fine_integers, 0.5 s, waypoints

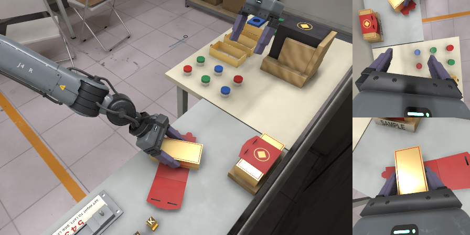R 479 -184 26, 61 34 -72, 49 -87 1, 70. L 458 137 219, -1 -47 -88, -95 29 -14, 94. Camera 729 -435 611, -45 45 -77, 73 69 -2
47930,-18379,2596,-26592,-7052,-10771,6954,45847,13685,21942,16214,-22710,5565,9400

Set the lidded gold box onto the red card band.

46987,-17750,2406,-29080,-263,-11852,6700,45819,13711,21942,16217,-22712,5565,9400
